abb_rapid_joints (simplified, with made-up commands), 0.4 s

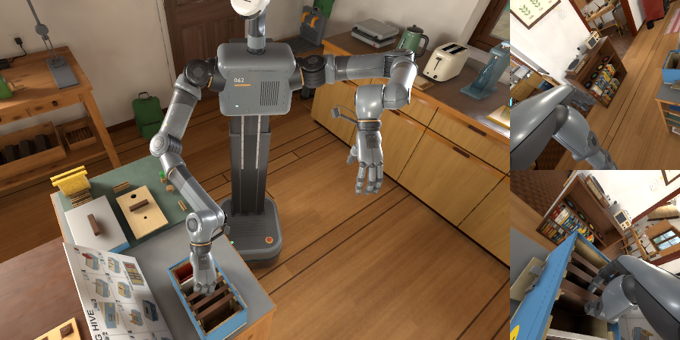R joints 40 34 -46 73 20 -52 31, 726 -214 130, 13 -22 -97, 97 22 8, 6, tips 16 31 124, 25 61 125, 6 45 63, -14 43 56. L joints 78 93 -60 106 -94 69 -144, 557 252 443, 0 0 -100, -100 0 0, 96, tips 17 13 122, 29 -106 123, 6 -107 125, -18 -107 121. Torso joints 822. Base. Camera 1123 -123 1088, -68 9 -73, 9 100 3
T_ROB_R: MoveAbsJ [39.9,34.2,-45.7,73.5,19.5,-52.0,30.8], v10, fine, tool0;
T_ROB_R: g_MoveTo 6.2;
T_ROB_R: Set_thumb [16.2,30.7,123.9];
T_ROB_R: Set_index [24.8,61.4,125.4];
T_ROB_R: Set_middle [5.6,45.3,63.0];
T_ROB_R: Set_ring [-13.6,43.2,56.0];
T_ROB_L: MoveAbsJ [77.9,92.9,-60.1,106.4,-93.8,68.5,-143.8], v10, fine, tool0;
T_ROB_L: g_MoveTo 96.0;
T_ROB_L: Set_thumb [16.9,12.6,122.0];
T_ROB_L: Set_index [29.1,-106.0,123.5];
T_ROB_L: Set_middle [5.6,-106.9,124.6];
T_ROB_L: Set_ring [-18.0,-107.0,121.0];
Set_torso [822.5];
Set_base [0.0,0.0,0.0];

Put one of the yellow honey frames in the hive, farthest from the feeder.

T_ROB_R: MoveAbsJ [40.2,35.6,-44.6,76.3,21.5,-54.5,29.8], v50, fine, tool0;
T_ROB_R: g_MoveTo 12.0;
T_ROB_R: Set_thumb [16.2,26.7,123.9];
T_ROB_R: Set_index [24.9,66.4,125.2];
T_ROB_R: Set_middle [5.6,45.4,63.1];
T_ROB_R: Set_ring [-13.4,43.3,56.0];
